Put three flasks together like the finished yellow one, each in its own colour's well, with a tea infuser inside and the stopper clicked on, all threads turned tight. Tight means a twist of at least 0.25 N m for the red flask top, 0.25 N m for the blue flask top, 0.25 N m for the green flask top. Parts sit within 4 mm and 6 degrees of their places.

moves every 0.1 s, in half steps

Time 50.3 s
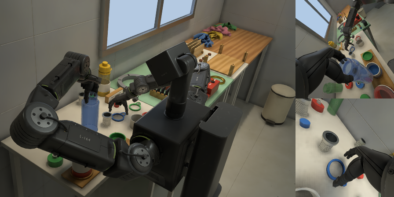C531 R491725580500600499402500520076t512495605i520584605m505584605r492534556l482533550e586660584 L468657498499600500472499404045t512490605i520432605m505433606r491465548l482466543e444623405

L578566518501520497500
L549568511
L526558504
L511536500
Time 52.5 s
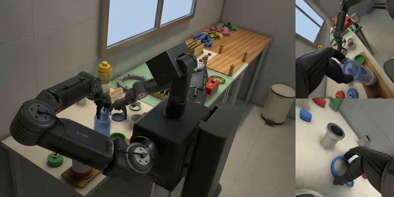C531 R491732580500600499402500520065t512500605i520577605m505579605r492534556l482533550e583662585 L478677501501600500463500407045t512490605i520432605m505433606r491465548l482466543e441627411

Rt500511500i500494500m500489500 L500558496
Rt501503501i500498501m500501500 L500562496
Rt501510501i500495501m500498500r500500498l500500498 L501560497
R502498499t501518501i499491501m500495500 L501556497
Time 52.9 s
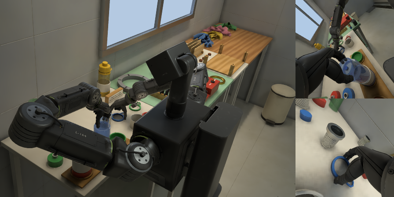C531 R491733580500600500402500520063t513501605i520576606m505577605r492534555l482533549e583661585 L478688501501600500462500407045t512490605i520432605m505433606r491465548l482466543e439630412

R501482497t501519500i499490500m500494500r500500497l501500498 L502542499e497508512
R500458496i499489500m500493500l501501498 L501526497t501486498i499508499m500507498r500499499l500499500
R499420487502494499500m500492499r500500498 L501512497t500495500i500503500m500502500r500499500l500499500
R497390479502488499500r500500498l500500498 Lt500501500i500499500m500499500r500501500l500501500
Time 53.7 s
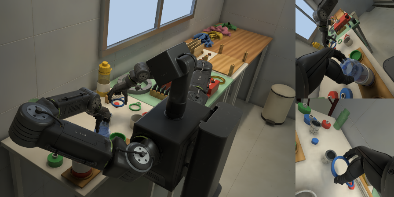C531 R489703571500600501400500501061t513502605i520576606m505576605r492534550l482534545e587657583 L477691501501600500462500407051t512493605i520428605m505430606r492466548l482466543e439631413

R487416421500452500500 L484456514500510500500t500505500m500494500r500500503l501501502
R486430419500452500500r500501498l500501499 L471464528500520500500l500501504
R486444419497452499500 L455500546500532500500r500500505
R487454421497452499500 L444542560500538500500l500500502
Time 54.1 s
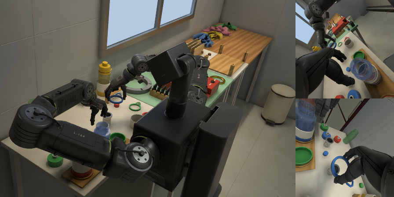C531 R487691557500600501404500473061t513502605i520576606m505576606r492535548l482534544e581653584 L472687507501600499450500413060t512497605i520425605m505424606r492466552l482467547e437634416

R487460421498452501500e454468505 L439578564501542502500t501500500r500500504l501500501e476580574
R487466421500452500500 L439596564501542502500r500500502l501500501e481584576
R488470418500452500500 L440600562501542502500l500500501e489588579
R488474418500450500500 L445598557503540501500r500500501l500500502e497586578
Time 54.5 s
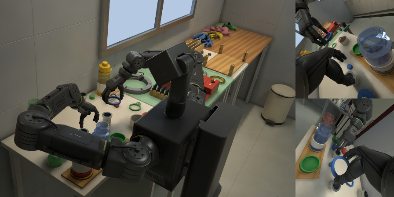C531 R485685543500600501416501446061t513502605i520576606m505576606r492535548l482535543e573647585 L461703519501600499430500429060t513497605i520425605m505424606r492466555l482467548e434648430

R488478418498450501500 L455580546503532501500e503574566
R486480419498452501500 L469558533503522501500e507548550
R487482416497452499500 L484530518e505528531
R487482416499452498500 L494512505501504502500
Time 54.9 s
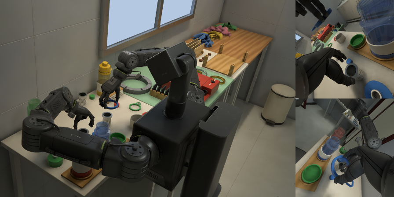C531 R482682529500600500435500424061t513502605i520576606m505576606r492535548l482535543e562643585 L455713525501600500421501438060t513497605i520425605m505424606r492466556l482468550e434658439

R488484418500452500500
R488486418498452501500 L498500496501500502500
R488488420498452501500
R488492420498452501500
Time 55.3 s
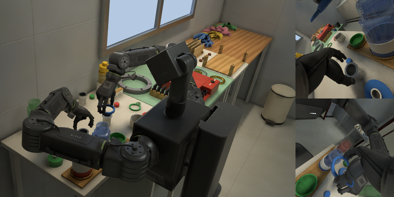C531 R480679516500600500460500408061t513502605i520576606m505576606r492535548l482535543e548640582 L455713525500600500421500438060t513497605i520425605m505424606r492466556l482468550e434659439

R488500420500454500500
R487508422500456500500e416500469
R490520439500464500500e434504475
R496528456498474501500t500518499r500501499l500501499
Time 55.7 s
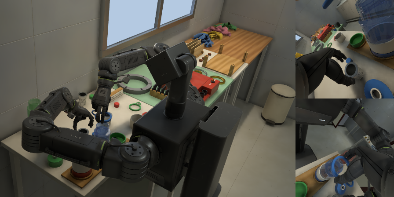C531 R478682503500600501485501401061t513502605i520576606m505576606r492535548l482535543e534640577 L455713524500600500421500438060t513497605i520425605m505424606r492466556l482468550e434659439

R498522477498486501500 L504498498
hold
hold
hold
R505502496
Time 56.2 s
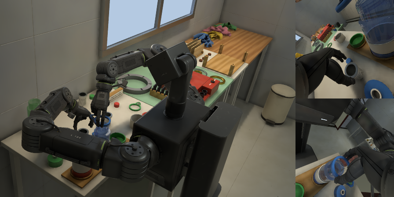C531 R478684501500600500489500401061t512502605i520576606m505576606r492536547l482536543e531642576 L455713525500600500421500438060t513497605i520425605m505424606r492466556l482468550e434659439

R506506495
R506512495
R505516496 L502500499
R503520497 L503512501
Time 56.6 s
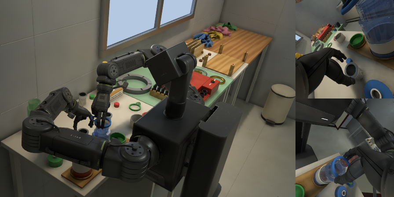C531 R478686501500600500489500401061t512502605i520576606m505576606r492536547l482536543e531642577 L455713525500600500421500438060t513497605i520425605m505424606r492466556l482468550e434659439

R503526497 L503524503
R502536499 L503530501
R502544499 L503528501t500498500i499503500m500503500
R502538499 L502518499t500492500i499509500m500508500
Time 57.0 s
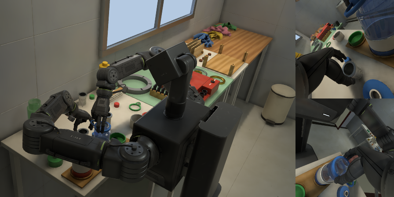C531 R479692501500600500489500401061t512502605i520576606m505576606r492536547l482536543e530645577 L455718525500600500421500438059t513497605i520425605m505425606r492466556l482468550e434662440

R502524499t501513500i499492500m501495499 Lt500489500i500512500m500512500
R501512497t500504500i500497500m500498500 L501502497t500489500i500511500m500511500
Rt500499500i500501500m500501500 Lt500502500i500499500m500502500
Rt500499500i500502500 Lt500493500i499502500m500502499r500500499
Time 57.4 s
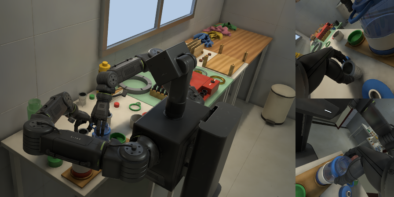C531 R479695501500600500489500401064t512500604i520577605m505577605r492536547l482536543e530647577 L455719525500600500421500438047t512492605i520433606m505434606r492466556l482468550e434662440

R502498499t500499500i500502500m500502500 L502498499t501485498i499505499m500505498r500500497l501499498
R502482499t500499500i500503500m500503500e501488497 L502480499t502480497i499509499m500508498
R503462503t500495500i500505500m500506500r500499501l500499501e508478499 L504456498m500508498l501500498
R510434513500504500500t500496500i500505500r500498503l501498502 L503420497t501481497i499511499m500510498r500500498l500500498e500458496
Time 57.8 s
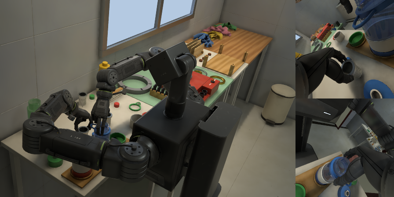C531 R479691501500600500489500401073t512496604i520582605m505582606r492535547l481535543e530645577 L455715525500600500421500438044t513489605i520433605m505433605r492466553l483467548e434661440

R521418528500508500500t501497500r500499505l501497503 L505390496r500500498l500500498e503438497
R533426551500512500500l500499504 L506368493r500500498l500500498
R545452572500516500500t501498500i500503500m500503500r500500502 L509362491500498500500
R556488591500520500500t500495499i500506499m500506500r500500502l500500502 L512360488500496500500i499511498r500500498l500500498
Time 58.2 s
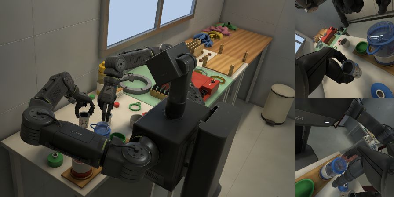C531 R484680511499600500481499402079t513493604i520586605m505585606r492534552l482533547e541641580 L456692524500600500422500438044t513489605i520433606m505434606r492466551l482467545e435650438

R560520600502524499500l501499502 L517362484500494500500e512432488
R563544601502524499500t500497499r500500502l501499502 L526366475500492500500e514430476
R562558600501524497500 L537378464500490500500r500499498l500499499e515432469
R560566596501522497500r500500502 L549410448500484500500e509446452
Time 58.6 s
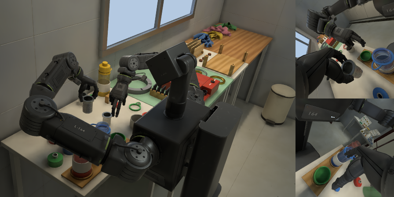C531 R495687529499600499467499406080t513490603i520589605m505589606r492534554l482532549e562649586 L461670520500600501425500434044t513490605i520433605m505434606r492466548l482466544e437638434

R557572595501522497500l500501501 L560448434499480498500e506460434
R557574593502522499500 L572490420499476498500e504472420
R557574593502522499500 L577520413499474498500e506480414
R557574593502522499500 L569530423499478498500
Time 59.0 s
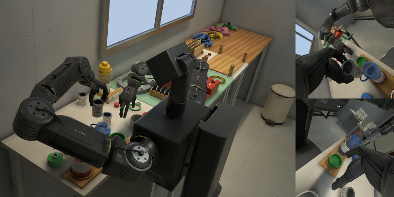C531 R504700545500600499454499411080t513489603i520589605m505589606r492534555l482533550e582657585 L473668507499600500436500423044t513490605i520433605m505434606r492465548l482466543e438631420

R557574593502522499500 L554526443499484498500
R556574591502522499500 L529516467
R554572588502520499500 L513508485t502481497r500499499l500499499
R544558570502516499500
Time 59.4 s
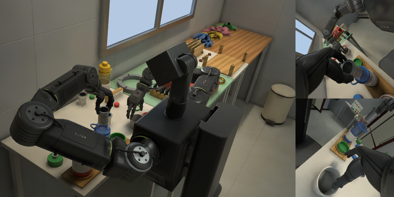C531 R514712561500600499443499418080t513489603i520589605m505589606r492534555l482533550e597662580 L478671501500600500440500420044t513490605i520433605m505434606r492465547l482465543e439630414

R531542550502512499500
R518520525 L501498497500500500500
R509508509
hold
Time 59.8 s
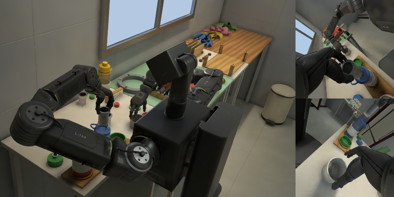C531 R517717566500600500440499420080t513489603i520589605m505589606r492534555l482533550e601663578 L478670501500600500440500420044t513490605i520433605m505434606r492465547l482465542e439630414

hold
hold
R499518498 L499508498
R499536498 L499516498
R499544498 L499524498501500502500
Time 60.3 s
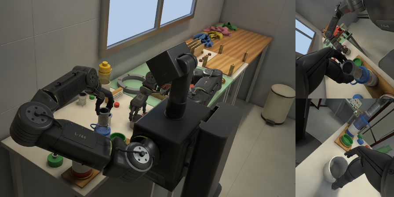C531 R516721567500600499440500420080t513489603i520589605m505589606r492534555l482533550e600663578 L478672501500600500440500420044t513490605i520433605m505434606r492465547l482465542e439631414

R501538497t500507502i500497501m500498500 L499528498
R501524497t500513502i500492501m500492500 L501538497
R501514497t500514501i500488501m500489500 L500550496e494514501
Rt500504500i500499500m500489500 L500558496e493516503
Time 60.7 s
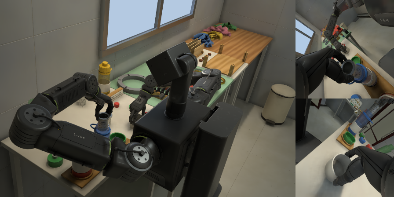C531 R516725566500600499440499420072t512497604i520582606m505581605r492534555l482533550e599664578 L478680501499600500440500420044t513490605i520433605m505434606r492465547l482465542e438633414

Ri500502500m500501500 L501560497e493516503
Rt501511502i499501500m500499500r500500498l500500498 L501546497
R501498497t501518502i499493502m500496500 L501526497t501485498i499508499m500507498
R501484497t501519502i499490502m500493500r500500497 L501510497t500495500i500503500m500502500
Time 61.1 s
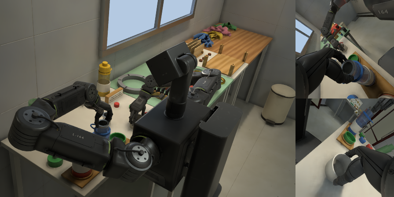C531 R516725566500600500440500420073t512498605i520586606m505581605r492534554l482533548e599664578 L478687501500600500440500420044t513490605i520433605m505434605r492465547l482465542e437635415

R500468496t501520501i499488502m500492500l501500498 L501504497t500501500i500499500m500499500
R494438487r500500498 L501502497t500501500m500499500
R489416474502498499500i500491502m500491500r500500498l501500498 L499498498t500501500i500498500m500498500
R474410452502494499500i500492502r499500498l500500498 L495484498t500502500i500497500m500498500
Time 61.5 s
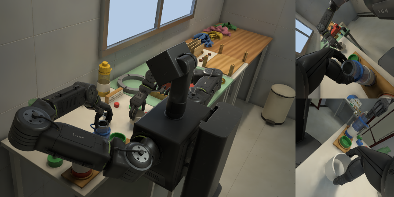C531 R515714564500600500441500420071t513499605i520584606m505581605r492534551l483533546e600663578 L478687501499600500440500420048t513492605i520431605m505432606r492465547l482465542e437636415

R463424431500492500500 L487468499t500505500i500494500m500493500r500500501l500500501
R452452412500488500500r500500498l500500498 L459464507502502499500t500505500i500494500m500492500r500502503l501502502
R445480402498488501500e424482531 L430474514500506500500r500501505l500501503e497510497
R442502394498486501500 L402498520500508500500t500501500r500501503l500501505e488534508
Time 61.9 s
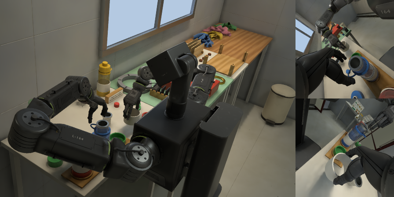C531 R507706549500600500446500416071t513499605i520585606m505581605r492534549l482533544e591661582 L470682503500600500438500421060t513497605i520425605m505424606r492466551l482466545e437636414

R440514395498488501500i499490502r500501499l500501499 L388524524500508500500t500503500i500496500m500497500r500500502l500501504e486542517
R443520396500488500500 L392554522500508500500t500504500i500495500m500496500r500500502l501501503
R448520403500488500500 L402576520500506500500l501501502
R460516419498490501500 L423598514500506500500r500500502
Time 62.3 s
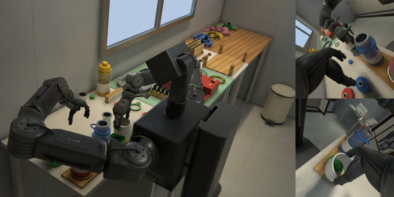C531 R497710532501600501453501412071t513499605i520584606m505581605r492535548l482534544e573657586 L451692508501600500435500424068t513501605i520420605m505420606r492466553l482468549e434645417

R472512442t500518501r499501499l500501499 L441612511l500500501e489560525
R485506467499496503500 L462622508r500500502e492560521
L477622503e494560516
R500500496 L489602500501502502500e497548512
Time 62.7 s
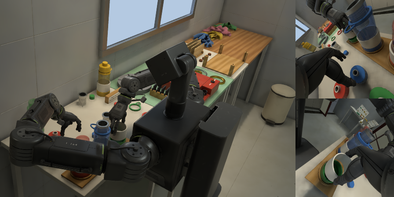C531 R494711527500600500455500411071t512498605i520584606m505581605r491535547l482535543e565657587 L444713509501600500434500425069t513501605i520420605m505420606r492466555l482467550e432656420

L496574500e498538510
L500540500
hold
hold
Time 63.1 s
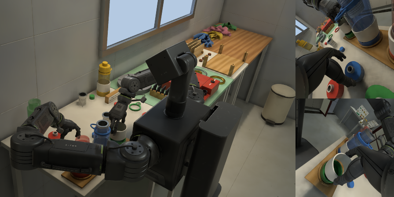C531 R494711527500600500455500411071t512498605i520584606m505581605r491535547l482535543e565657587 L444720509501600500433500426069t513501605i520420605m505420606r492466555l482467550e432661422

hold
L501498497
hold
R500508500
R500516500
R502518499
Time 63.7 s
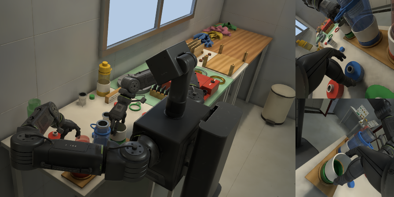C531 R494712527500600500455500411071t512498605i520584606m505581605r491535547l482535543e564657587 L444720509500600500433500426069t513501605i520420605m505420606r492466555l482467550e432661421

R501514497t500514501i499494501m500494500
R501508497t500505501i500498501m500498500
R501504497t500499500i500501500m500501500
Rt500499500i500501500m500501500
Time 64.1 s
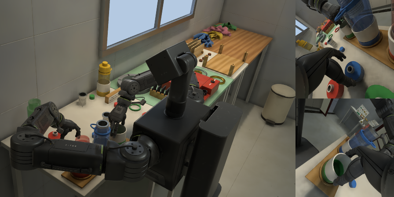C531 R494714527500600500455500411074t512497605i520586605m505581605r491535547l482535543e564658587 L444720509500600500433500426069t513501605i520420605m505420606r492466555l482467550e432660421

Rt500499500i500501500m500502500
Rt500499500m500503500
Rt500495499i500501500m500507500r500500501l500499501
Rt501494499i500501500r500499504
Ri500502499r500499503l500498504
